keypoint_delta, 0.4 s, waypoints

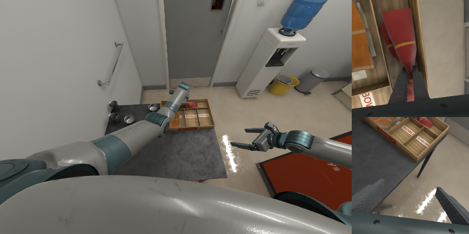R 378 644 271, -34 84 43, 79 0 62, 126. L 46 793 638, -2 96 27, -5 -27 96, 12. Base. Head 7 57. Camera 1625, 0 84 54, 100 0 0

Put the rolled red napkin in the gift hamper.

R500500500 L500506500501502496501499504 B500500500
